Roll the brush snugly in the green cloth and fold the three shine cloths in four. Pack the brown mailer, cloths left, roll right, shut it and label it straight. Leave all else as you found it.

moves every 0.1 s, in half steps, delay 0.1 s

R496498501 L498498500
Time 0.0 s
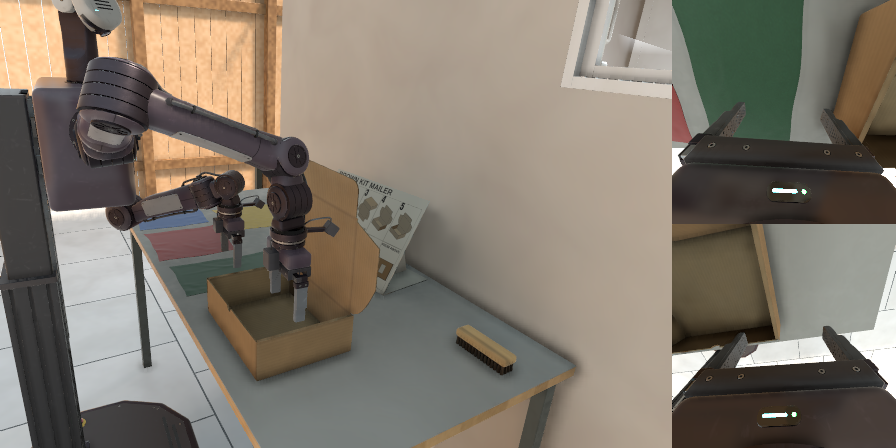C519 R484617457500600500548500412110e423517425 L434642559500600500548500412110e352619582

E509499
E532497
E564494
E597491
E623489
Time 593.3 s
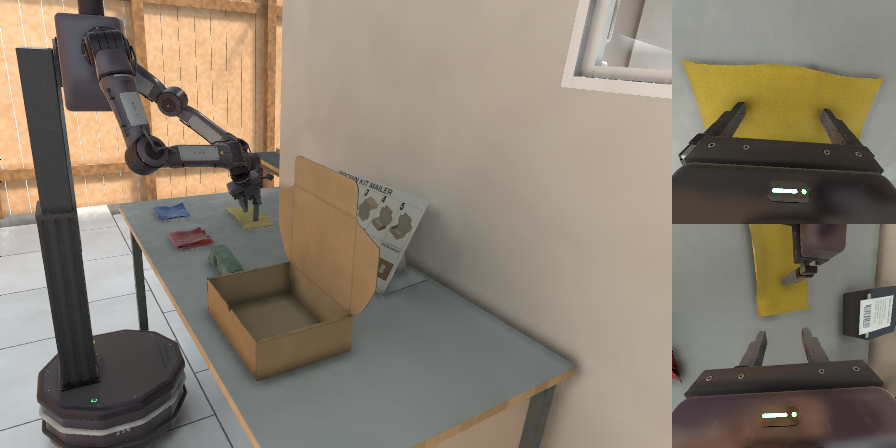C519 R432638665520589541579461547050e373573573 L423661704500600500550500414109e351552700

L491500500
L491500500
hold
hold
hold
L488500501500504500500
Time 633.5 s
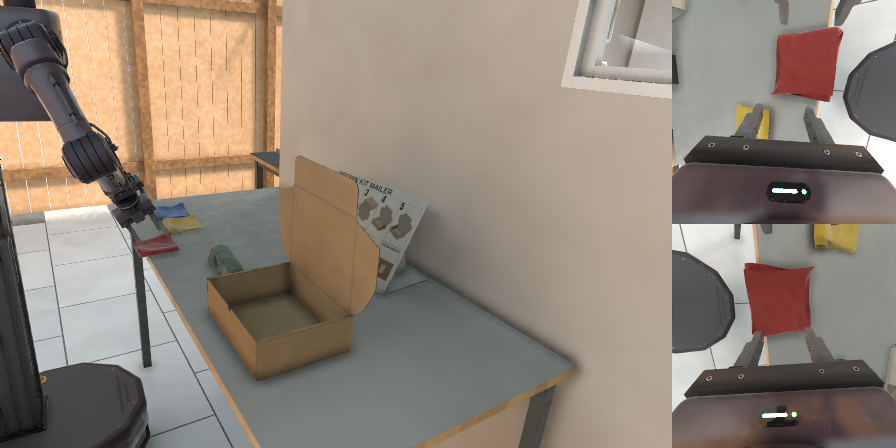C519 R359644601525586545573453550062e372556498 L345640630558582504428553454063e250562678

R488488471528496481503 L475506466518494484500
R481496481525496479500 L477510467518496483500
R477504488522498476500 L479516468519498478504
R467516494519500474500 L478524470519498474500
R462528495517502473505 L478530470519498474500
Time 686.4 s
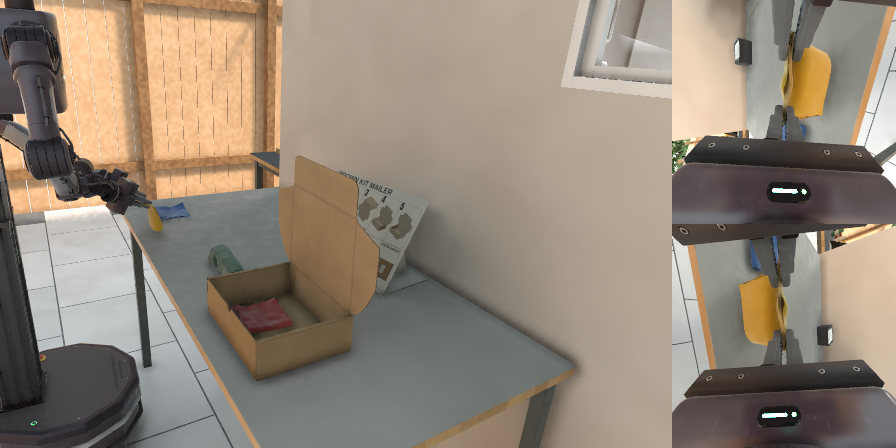C519 R348630641549551571545416529005e336566526 L338630657581553525454584471004e213569659

R518458512493500512500e531482494 L518458512493500512500
R518458512495500509500e529484497 L518458512494500511500
R518460512494500506500 L520460513495500509500
R517462514496500507500 L518462512496500507500
R517464514496500507500 L517464514495498504500
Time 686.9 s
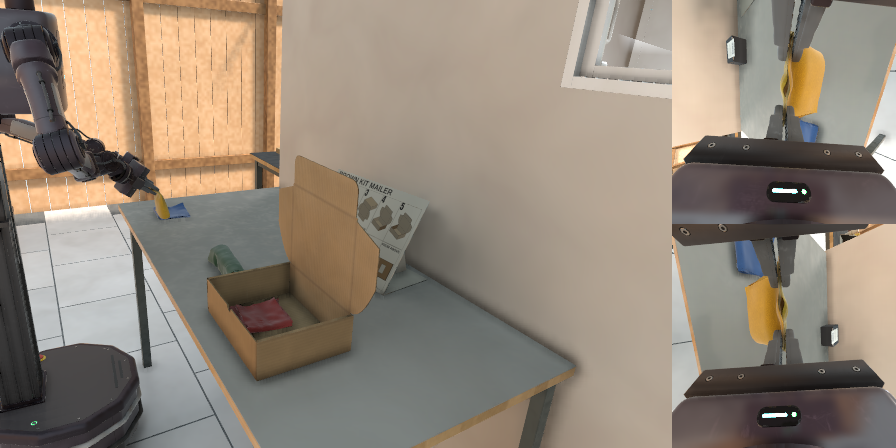C519 R353619645544559568553422534003e343562525 L344619661575562522446577467004e216571658

R518466512497500505500 L517466514495498504500
R517468511497500505500 L517468511496500507500
R517468511497500505500 L515470510497500505500
R515472510495500504500 L515472510497500505500
R512474511495500504500 L513474509497500505500e522510489
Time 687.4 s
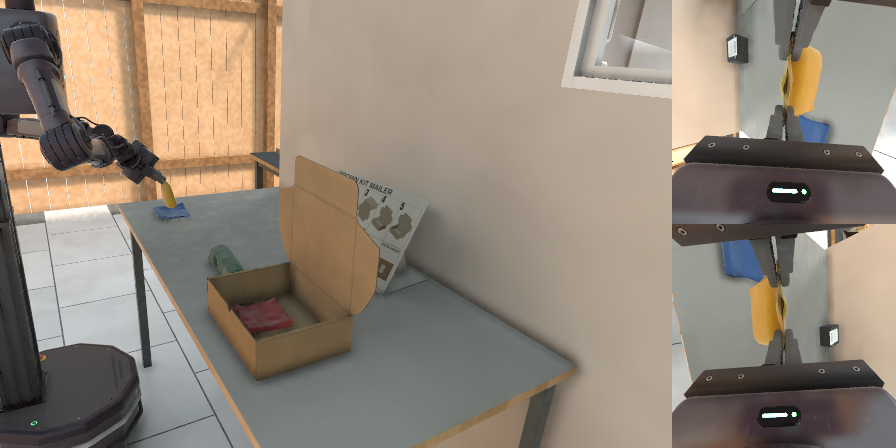C519 R359611648541564566557426536003e348559525 L349611664572567520442573464004e222574657

R510478510497500505500 L511478508
R504486505 L506486506499500502500
hold
hold
hold
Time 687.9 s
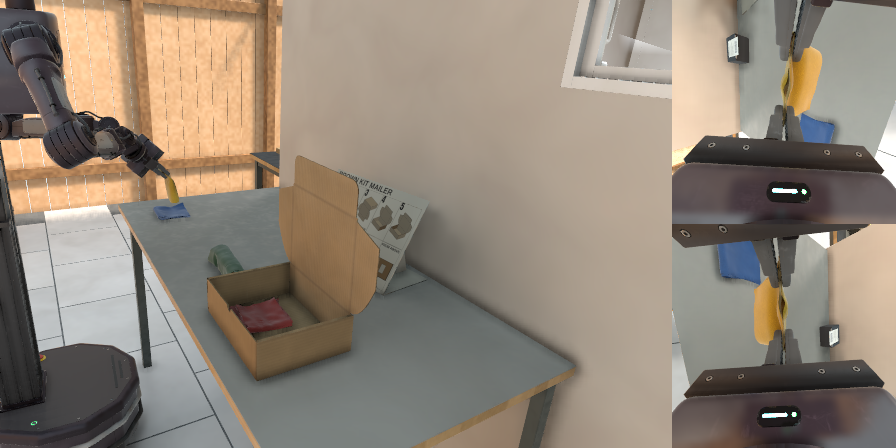C519 R361608649539565565559428537003e349558525 L351608665571568519441572463004e224575656

hold
hold
R496500503 L496500500
hold
R496498500
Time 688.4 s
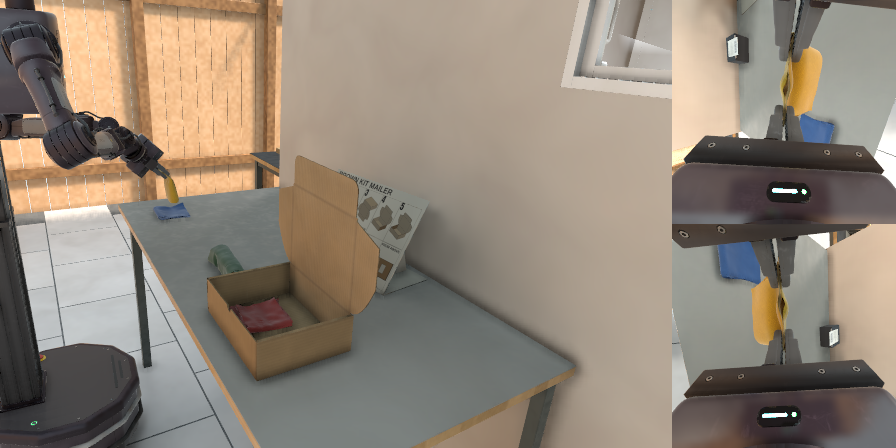C519 R360608650539565565559428537003e349559526 L351608665571568519441572463004e224575656

hold
hold
hold
hold
hold
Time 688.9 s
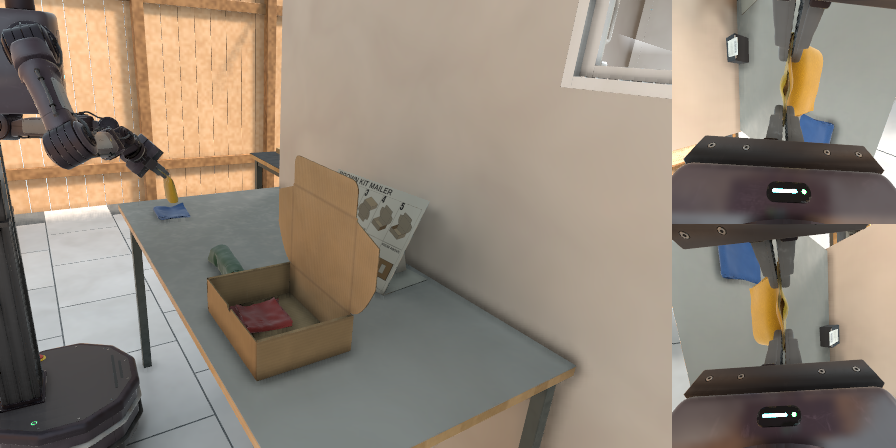C519 R360608649539565565559428537003e349558526 L350608665571568519441572463004e224575656

hold
hold
hold
hold
hold
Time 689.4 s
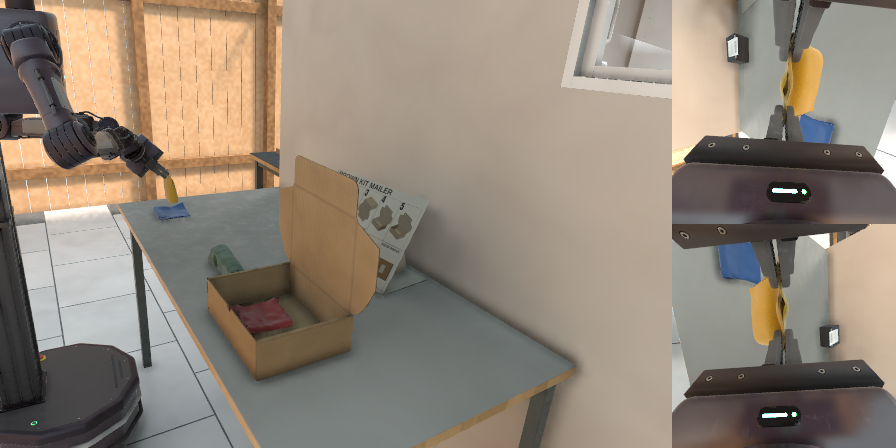C519 R360608649539565565559428537003e349558526 L350608665571568519441572463004e224575656

B500498500
B501493500
L498500499 B502487500
B502482500
B503477500
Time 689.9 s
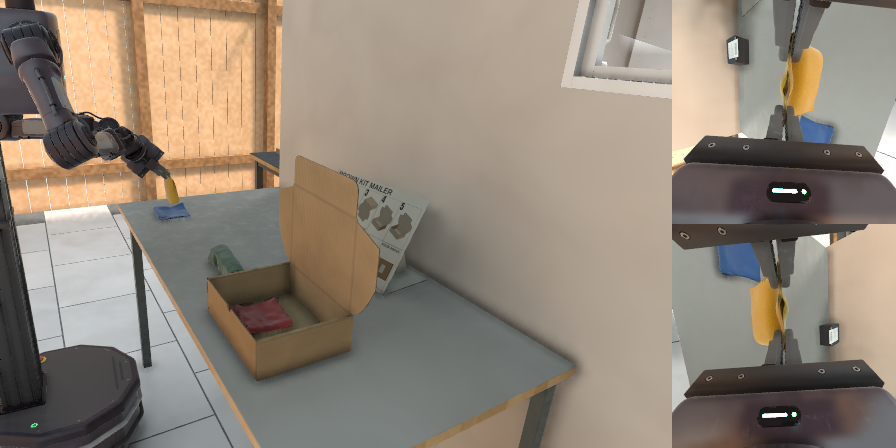C519 R363608646539566565559428537003e352558522 L353608662571568519441572463004e227575652

B503471500
B504467500
B504463500
B505459500
B506454501
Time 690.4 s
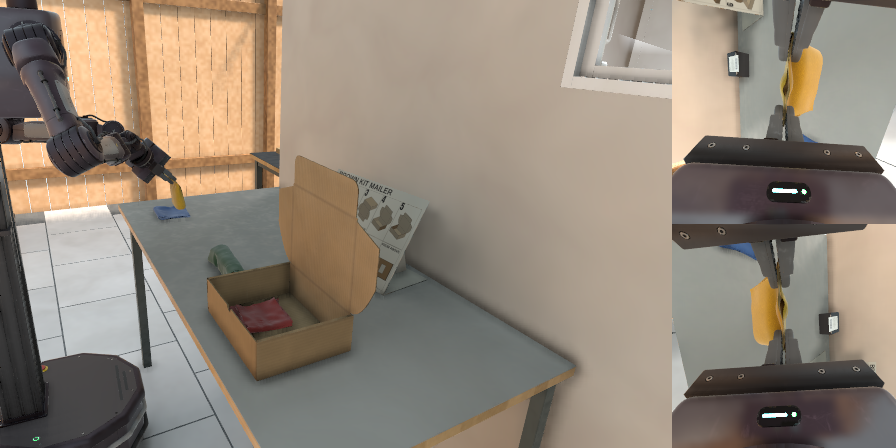C519 R374608630539565565559428537003e363558506 L364608646571568519441572463004e238575636

B506451501
B506448500
B507445500
B507442500
B507440500
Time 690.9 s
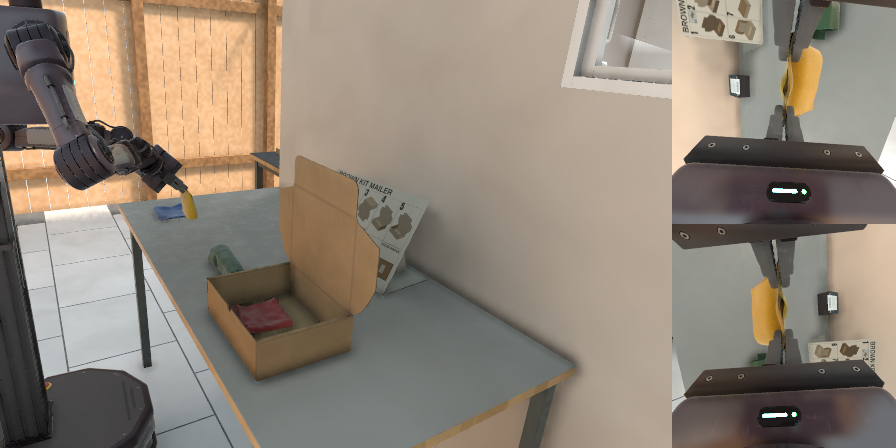C519 R391608606539565565559428537003e380558482 L381608622571568519441572463004e255575612

B507438500
B508437500
B508436500
B508436501
B508436501
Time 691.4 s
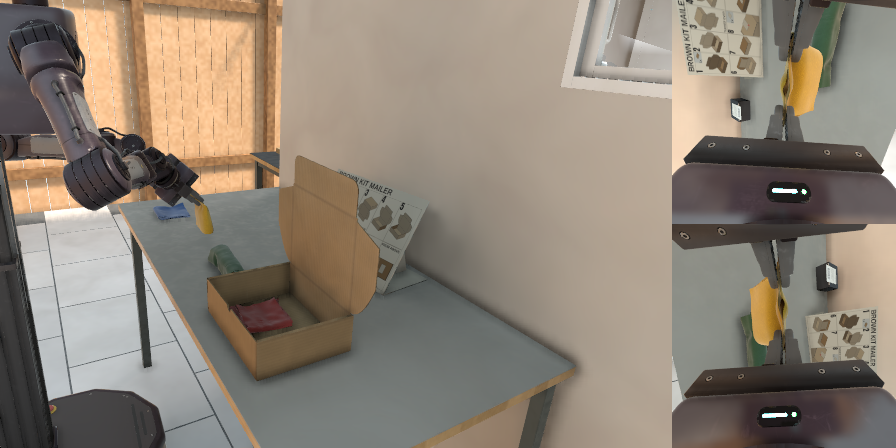C519 R411608577539565565559428537003e400558453 L402608593571568520441572463004e275575583

B508436500
B507437500
B507438500
B507440500
B507442500
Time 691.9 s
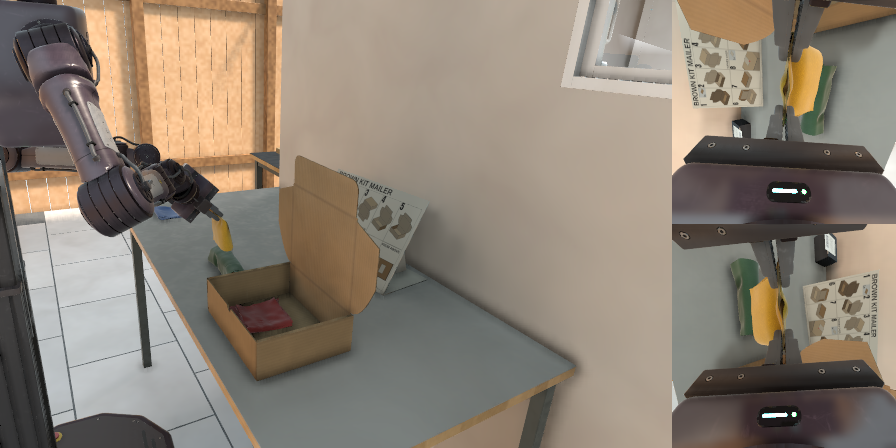C519 R432608548539565565559428537003e421558425 L422608564571568520441572463004e295575555

B507445500
B506448500
B506451501
B506455501
B505459500
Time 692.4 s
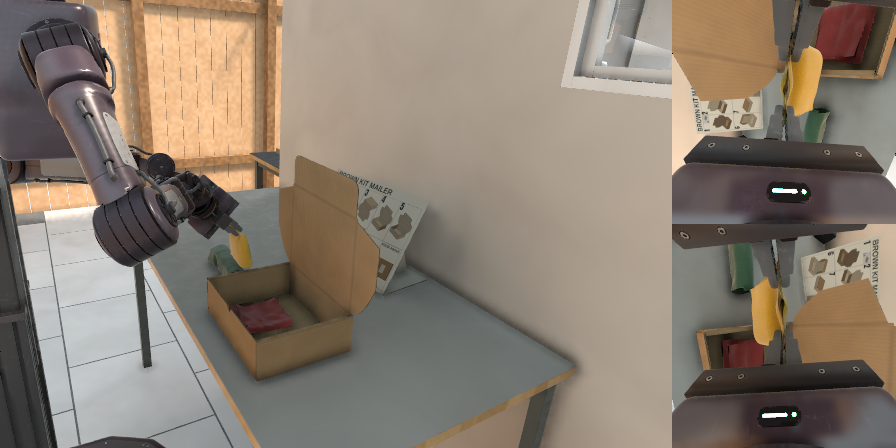C519 R448608525539565565559428537003e437559402 L438608541570568520441572463004e312575531

B504463500
B504467500
B504472500
B503477500
B502481500
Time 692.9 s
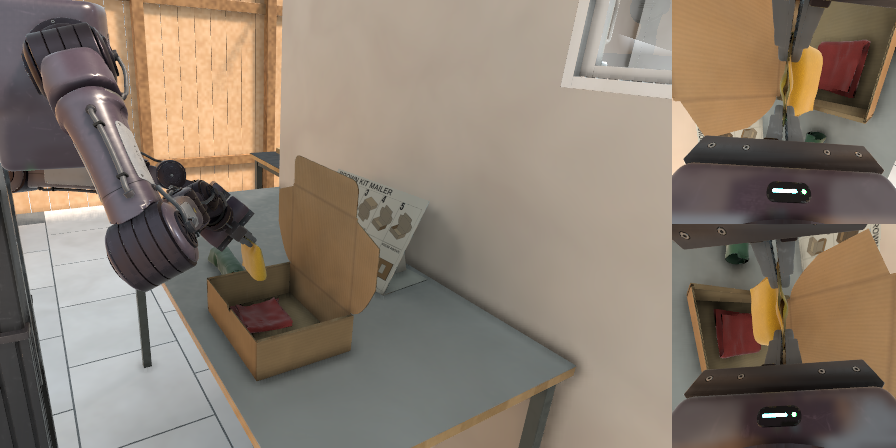C519 R458608511539565565559428537003e447559388 L449608527570568520441572463004e322575517

B501486500
B501492500
hold
hold
hold
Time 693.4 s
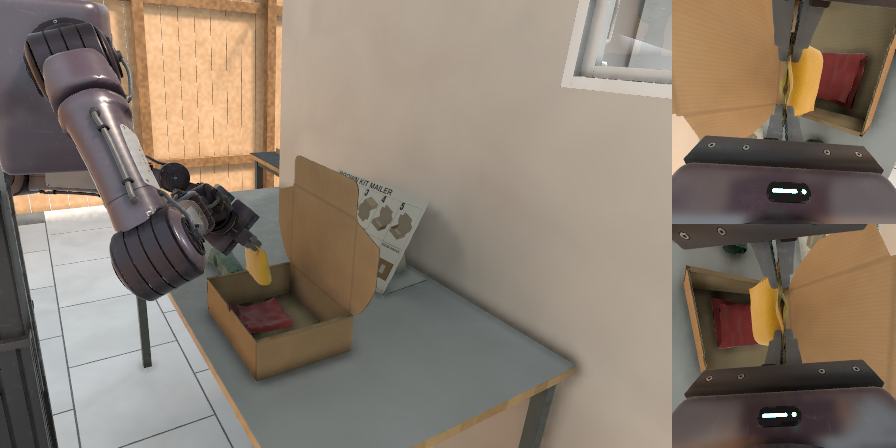C519 R460608508539565565559428537003e450559384 L451608524571568520441572463004e324575514

hold
hold
hold
R513500498 L513500498502498501500
R528504499 L528502499
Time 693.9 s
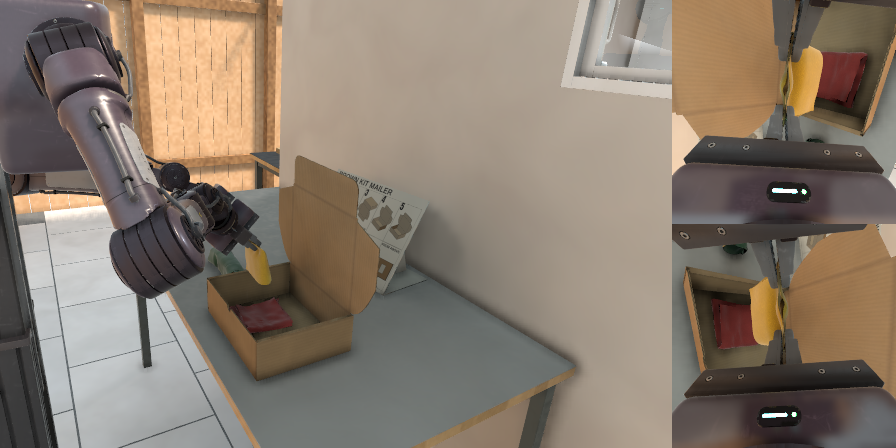C519 R462608508539565565559428537003e450558384 L452608524570568521441572463004e326575513

R538508500 L536508501502496501500
R540512501 L538512502503496504500
R537516507 L535514507503496504500
R534522514 L531520514
R531528519 L529530518
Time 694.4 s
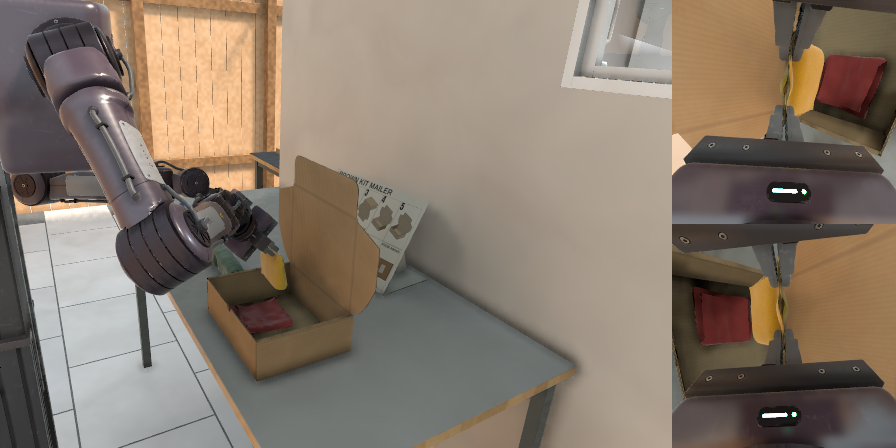C519 R473612509539565565559428537003e452558385 L462612525568569524441571462004e338579512

R527536521 L529536522
R524542520 L525542521
R519544515 L519546515500500500500
R513542509 L511544508
R507540504 L506538506e510502494
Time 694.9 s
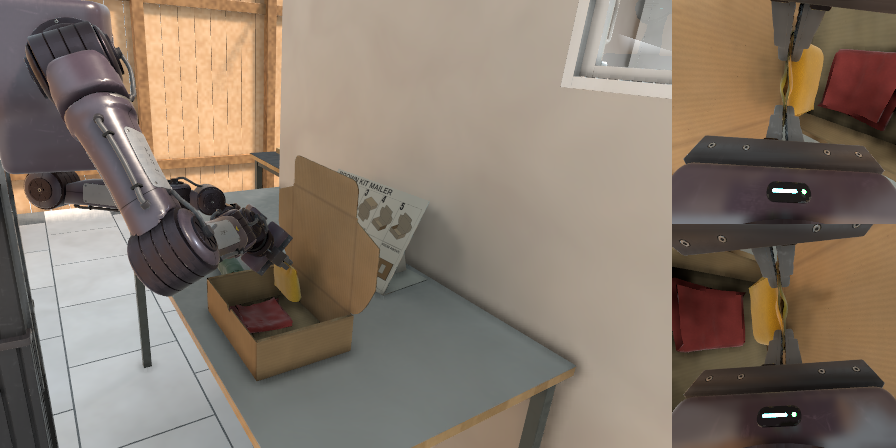C519 R480624514539565565559428537003e452562392 L469624530568569524441571462004e343581513

R499536502 L501534503
R497532501 L497532501
R499518502 L497518501
hold
hold
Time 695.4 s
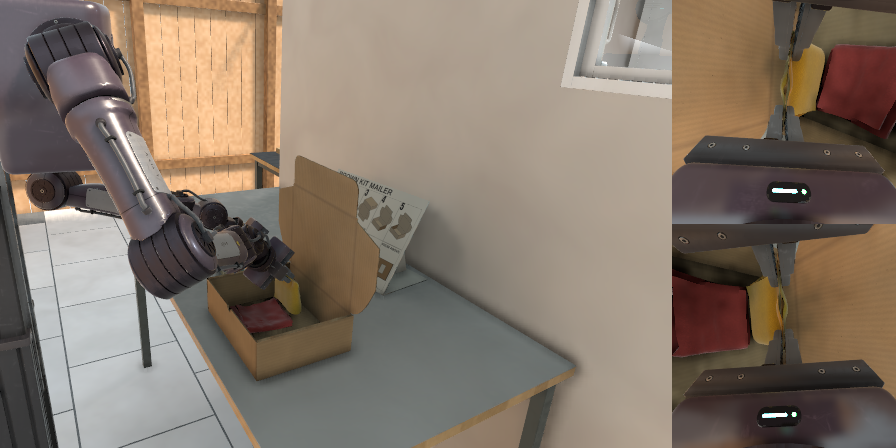C519 R480631514539565565559428537003e451564394 L470631530568569524441571463004e344581512

hold
hold
hold
R499496497 L499498497
hold
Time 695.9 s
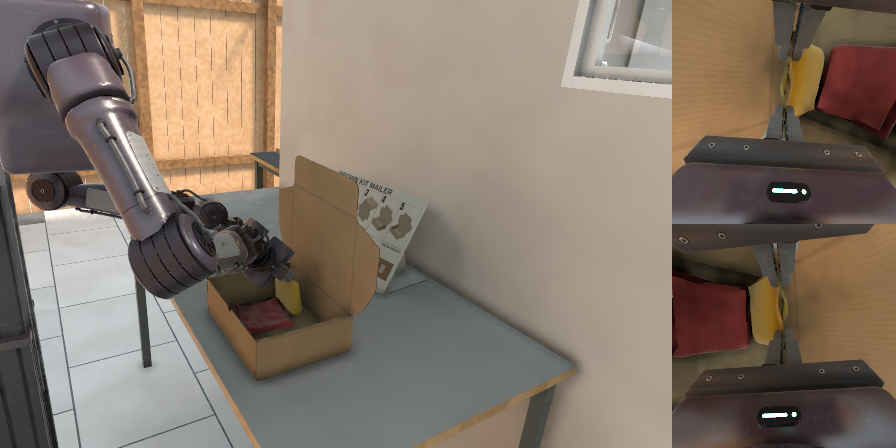C519 R480631514539565565559428537003e451564394 L470631530568569524441571462004e344581512

hold
hold
hold
hold
R493504496499500502500 L492502498499500502500
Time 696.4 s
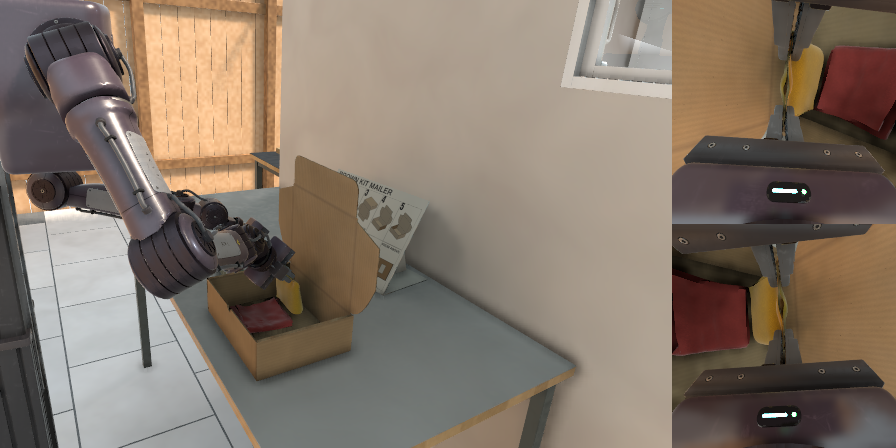C519 R480631514539565565559428537003e451564393 L470631530568569524441571463004e344581512

R488508493497500505500 L489508494498500504500
R486510492497500505500 L486510492497500505500
R486512492496500507500 L486512492497500505500
R484514491494500506500 L486512492496500507500
R484514491493500508500 L484514491493500508500
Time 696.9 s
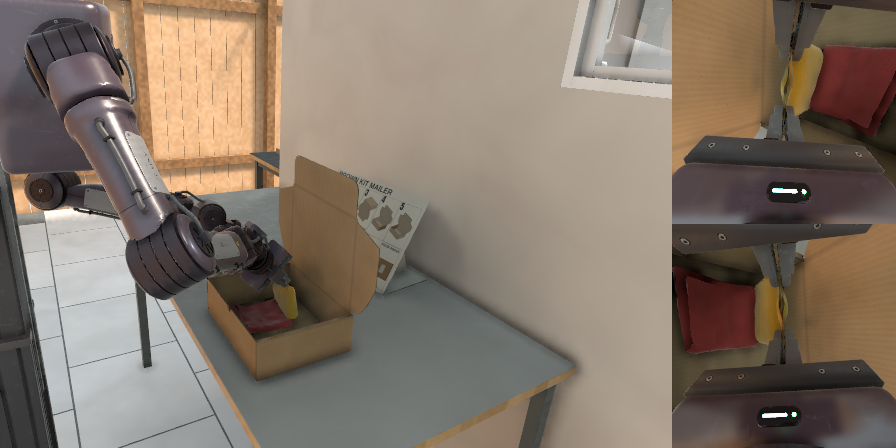C519 R477634512535570563562433540003e450564393 L467634528565573522437567461004e343581512

R481514492494500511500 L482514490493500510500
R482516490492500514500 L482516490493500512500
R482518490490500515500 L482516490492500514500
R482516490490500515500 L482518490490500515500
R482516490490500515500 L482518490489500517500
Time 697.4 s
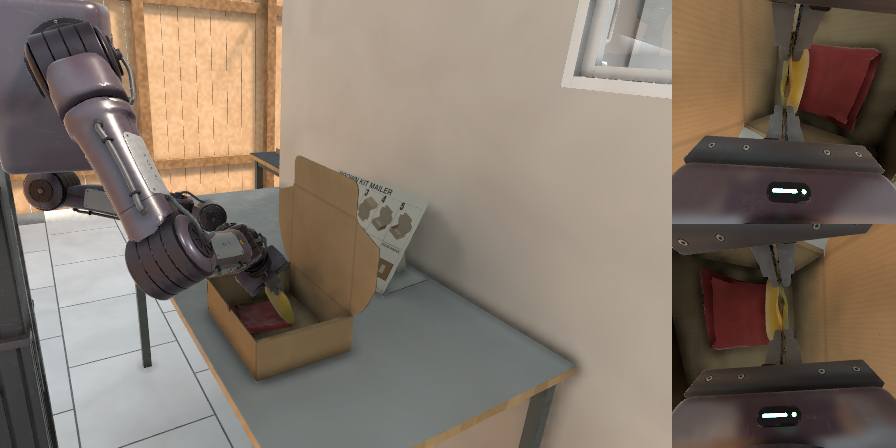C519 R473639509526578557570444544003e450564394 L463639525556581516430557456004e344581510

R482516490490498515500 L483516493489500517500
R484514491490498515500 L483514493490500515500
R486514492489500517500 L484514491491500516500
R488512493489500517500 L486514492491500516500
R485512494490500515500 L488512493490500515500
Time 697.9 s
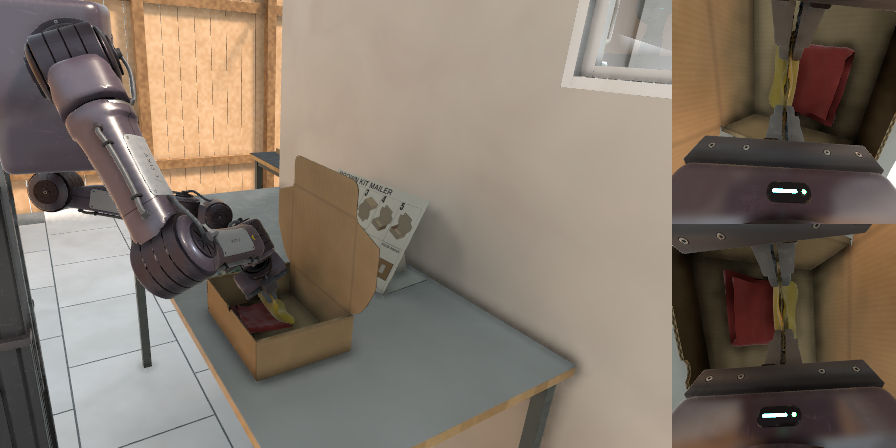C519 R469643507513586549577460549003e451566397 L459643523543590509423541451004e348581509

R487512495492500514500 L488512493490500515500
R488512493492500514500 L486512492490500515500
R488510493491500513500 L486510492491500513500
R486510492491500513500 L488508493493500512500
R488508493492500511500 L488508496493500512500
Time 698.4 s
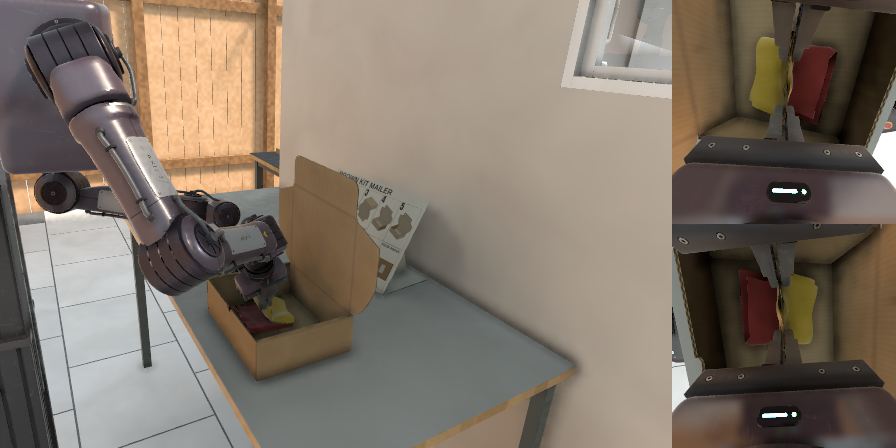C519 R466646505502591542582474552003e451567402 L456646521530595501418526448004e352581508

R488508496492500511500 L488510496492500511500
R489508494493500510500 L489508494493500510500
R488506496495500509500 L491506495495500509500
R492504498497500505500 L495502497497500505500
L496500498
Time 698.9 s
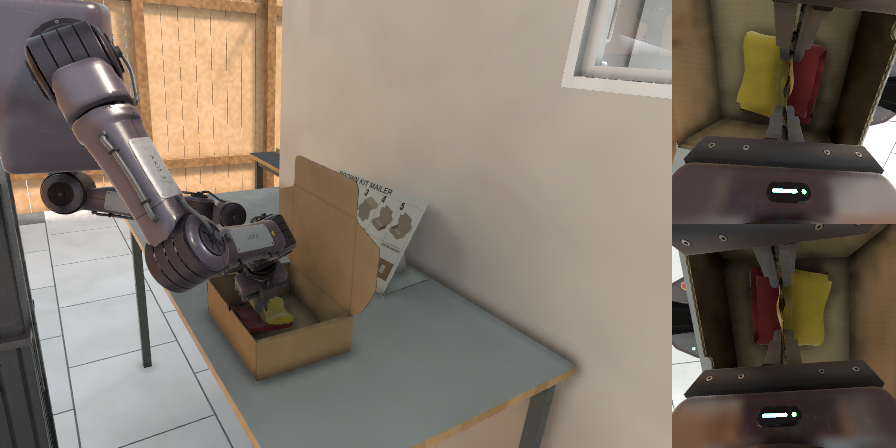C519 R464649504494593537583484553003e452568405 L454648520522597495417516447004e355581507

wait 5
R498498499
R498498499500500500510 L497498501500500500510
R496498498501500498505 L496498500501500498505
R495498497501500498512 L494500499501500498512
R493500496502500496500 L490500497501500498500
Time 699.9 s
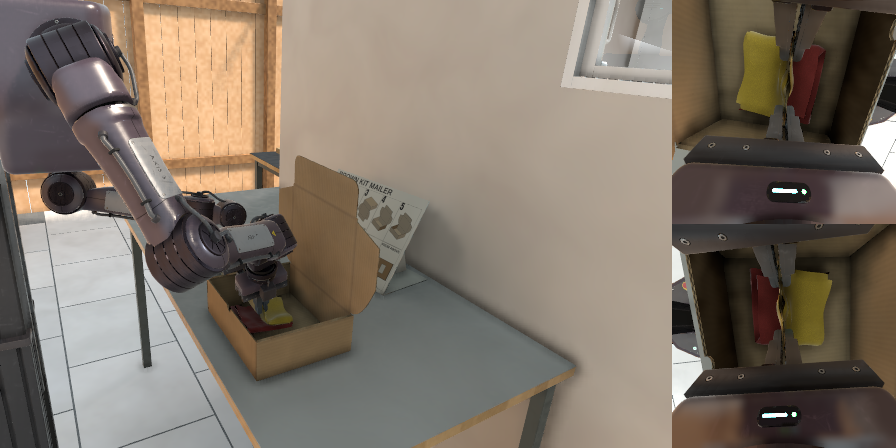C519 R464648503495593537583483553003e452568404 L454649520523597496417517447004e354581507

R492500498502500496520 L492498498502500496518
R492498498502500496500 L493498496502500496500
R494498499502500496500 L493500496502500496500
L494500499
hold
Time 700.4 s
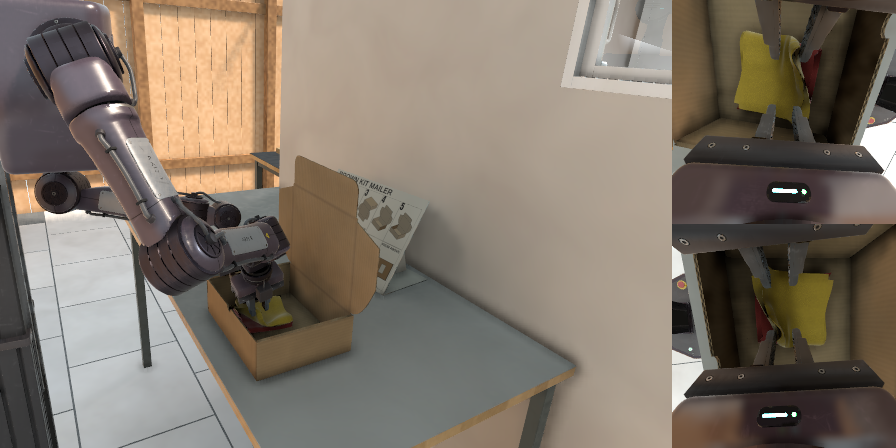C519 R463648503498592539583480552023e451568402 L452649519525597497417520448023e351581507

R498498499
hold
hold
R486500492 L488498493e496496491
R475498487500500500503 L478496486500500500503
R472496485 L475496484
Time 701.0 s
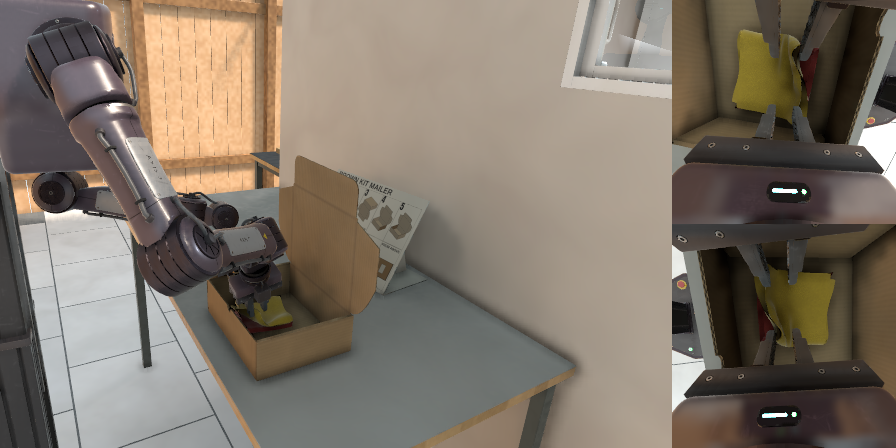C519 R461648501497592539583480553023e450567400 L450648517525597497417520448023e349580506

R475494487 L475494487
R482488490502500496500 L484486491502500496500
R490478497504500493503 L491478495503500495505
R494464499504500493500 L495466497504500493500
R496456498505500491500 L494456499505500491500
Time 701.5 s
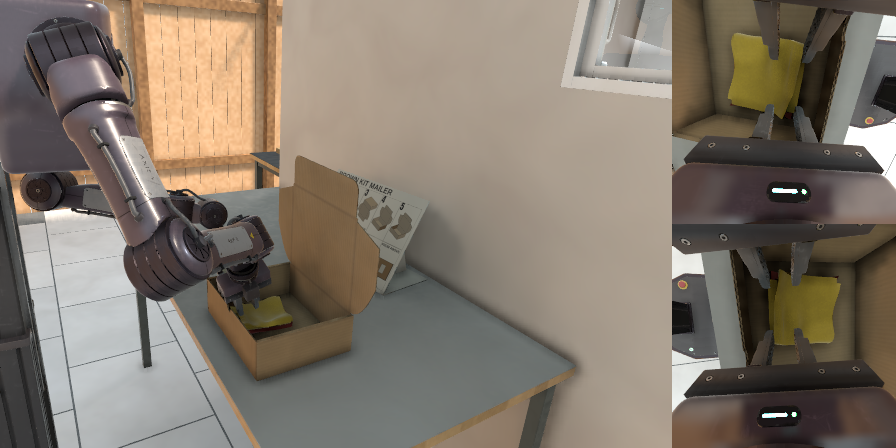C519 R457643499501591541582476552028e449566395 L447643515529596499418524448028e343580508

R499454497507500490500e508482477 L495454502506500489500
R502456496507500490500 L495456504506500489500
R505456496507500488500 L496456507507500488500
R506458494507500488503 L496456512508500489503
R507458492508500489500 L494458515508500489500
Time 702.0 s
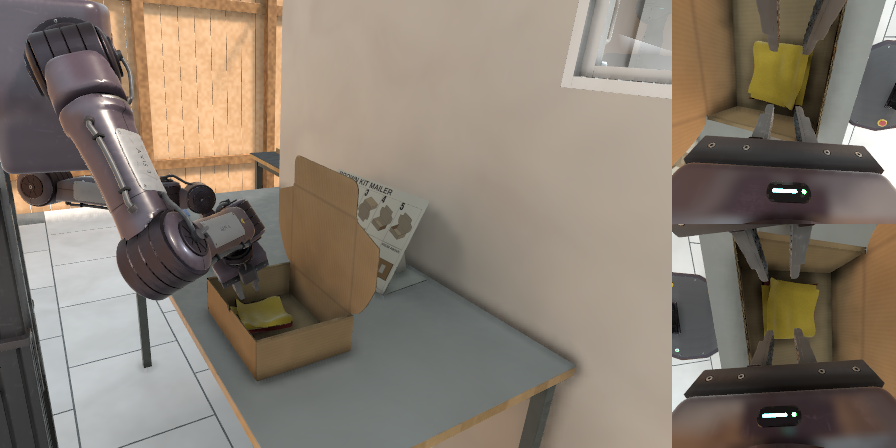C519 R458631497510588547579464550028e450561387 L446631516538592505421536450028e337580517

R507458490508500489504 L494458515507500488504e483498523
R507460488507500488500 L491462513506500489500e485496519
R508464486506500489506 L488464514507500490500e487496525
R506468485505500491500 L487466516507500492500e484494525
R507470483504500493500 L485470515504500493500e483494523
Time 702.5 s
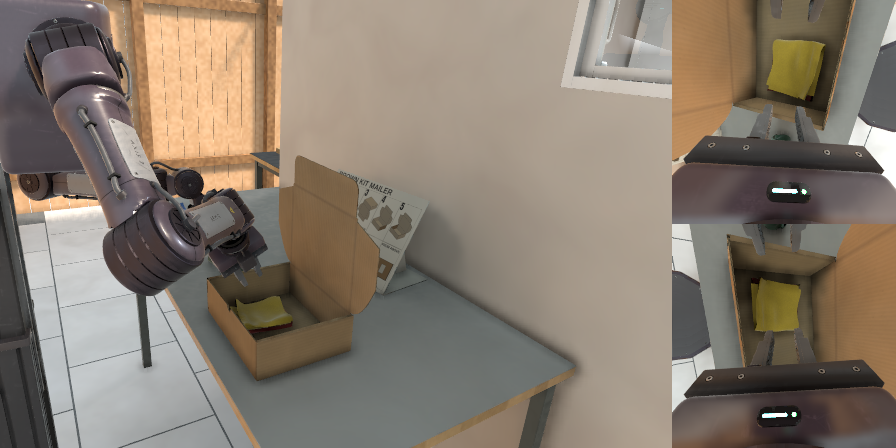C519 R460621494519583552575454548034e450554379 L444621520547588511425546453032e332578524

R507472483506500494500 L484474516504500493500e482492517
R505474482506500494500 L484476516504500493503
R503478481503500495500 L485478515503500495500
R502482483503500495500 L484482512503500495500
R500488491 L492488507
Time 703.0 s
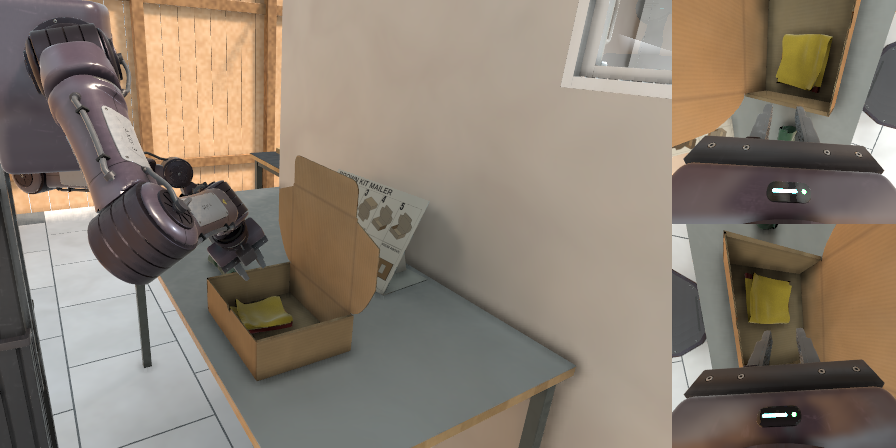C519 R463615489523580555572448546034e450547373 L440615524552584514428552454035e326576527

hold
hold
R499500502 L497500501
hold
hold
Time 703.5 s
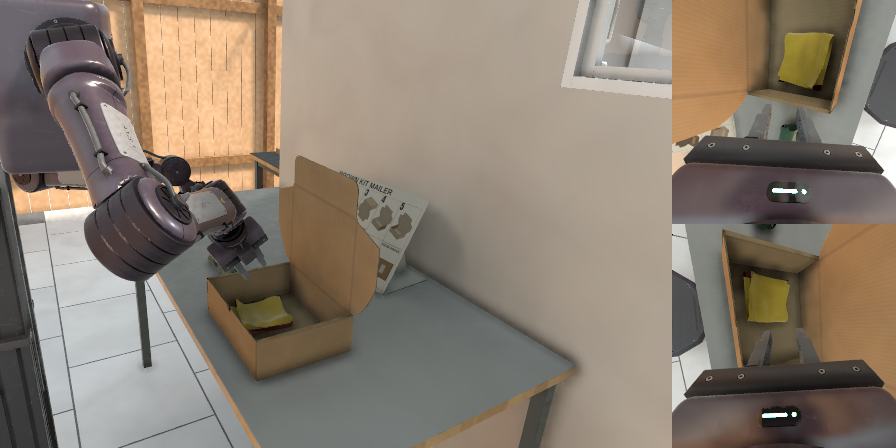C519 R463614489523580556572448545034e450546372 L440614525552584514428552454035e326576528

hold
hold
B500504500
B499510500
B498516500
B498521500
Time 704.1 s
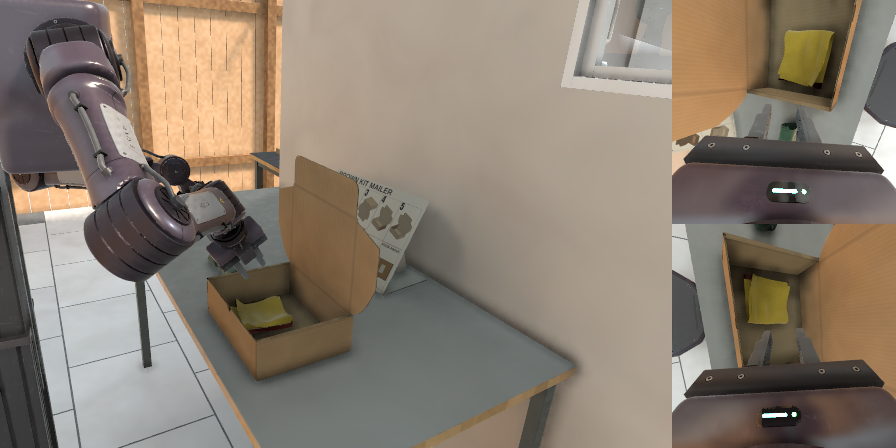C519 R461614491523580556572448545034e448547376 L438614527552584514428552454035e324576531

B497526500
B497530500
B496535500
B496539500
B496543500
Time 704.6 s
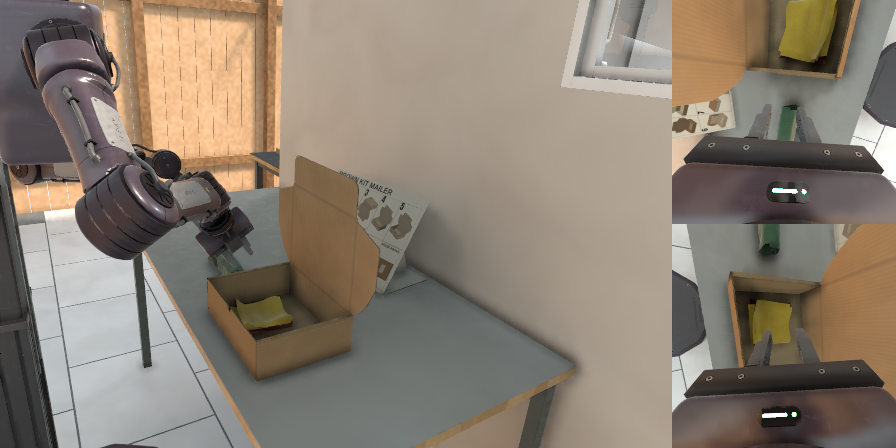C519 R451614506523580556572448545034e438547390 L428614542552584514428552454035e314576545

B495547501
B495552501
B494555500
B494558500
B494560500
